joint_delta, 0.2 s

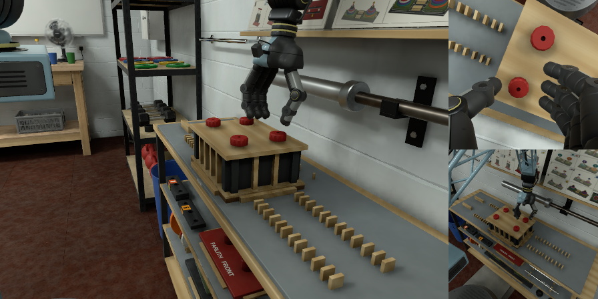R joints 36 41 33 108 -34 49 -89, 653 -151 209, -15 -3 -99, -27 96 1, 60, tips 0 -45 176, 30 38 178, 0 38 178, -30 38 178. Torso joints 585. Camera 180 -799 389, 44 83 -33, 89 -47 1

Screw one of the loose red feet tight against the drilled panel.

R530508544523415474335496t500501500i500499500m500499500r500499500
